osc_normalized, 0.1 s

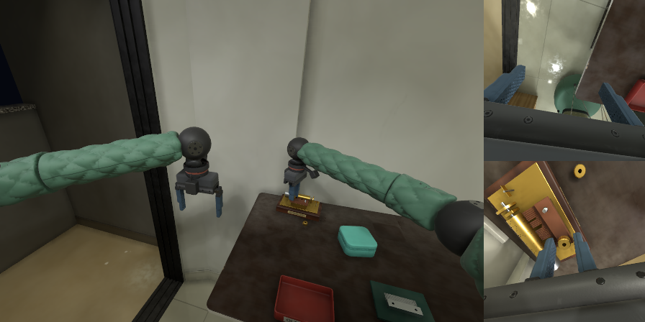R 964 39 834, 0 0 -100, -91 41 0, 27. L 643 303 935, 0 0 -100, 0 -100 0, 110. Camera 153 30 1329, 88 26 -40, 28 -96 0

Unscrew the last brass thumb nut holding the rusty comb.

[0.000, 0.000, 0.000, 0.001, -0.005, 0.094, 0.50, 0.000, 0.000, 0.000, 0.000, 0.000, 0.000, -1.00]
